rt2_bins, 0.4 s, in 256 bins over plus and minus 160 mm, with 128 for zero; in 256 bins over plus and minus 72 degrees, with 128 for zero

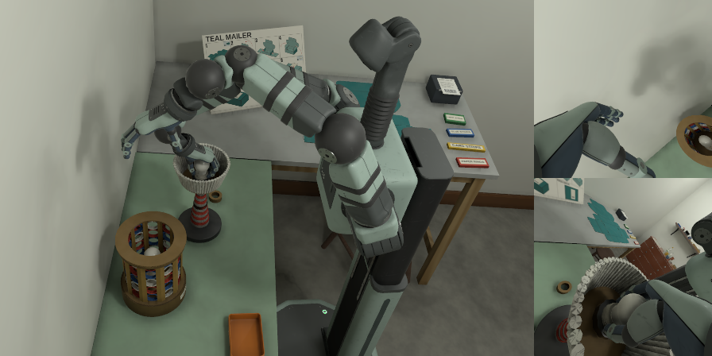R 435 -204 247, 1 1 -100, -98 -18 -1, 32, tips 13 17 105, 19 62 105, 3 62 105, -11 56 102. L 547 103 617, 0 0 -100, -100 0 0, 81, tips 13 10 103, 18 -89 104, 3 -89 105, -11 -90 102. Base. Camera 496 928 1368, -16 -69 -70, -99 11 11

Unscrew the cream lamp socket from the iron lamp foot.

0 127 128 130 128 128 80 141 128 123 129 128 133 128 128 132 128 128 130 128 128 129 128 128 128 128 0 128 128 128 128 128 128 128 128 128 128 128 128 128 128 128
